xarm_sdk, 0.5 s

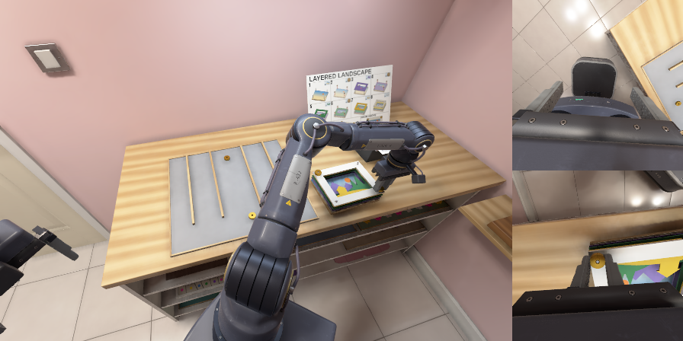R -181 -696 73, 0 0 -100, 77 64 0, 23. L 377 -12 292, 0 0 -100, 0 -100 0, 110. Base. Head -64 48. Camera 5 -74 692, 29 -61 -74, -90 -43 0
right.set_servo_cartesian([-180.6, -696.4, 73.4, 179.9, 0.1, 129.7])
right.set_gripper_position(177)
left.set_servo_cartesian([376.6, -12.1, 291.6, -179.9, 0.1, 0.0])
left.set_gripper_position(850)
base.move(0.0, 0.0, 0.0)
head.move(-64.5, 47.7)

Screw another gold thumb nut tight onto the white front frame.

right.set_servo_cartesian([-180.3, -697.3, 73.6, 180.0, 0.0, 129.3])
right.set_gripper_position(254)
left.set_servo_cartesian([376.5, -12.3, 291.7, -179.9, 0.0, 0.0])
base.move(0.1, 0.0, 0.0)
head.move(-64.3, 47.8)
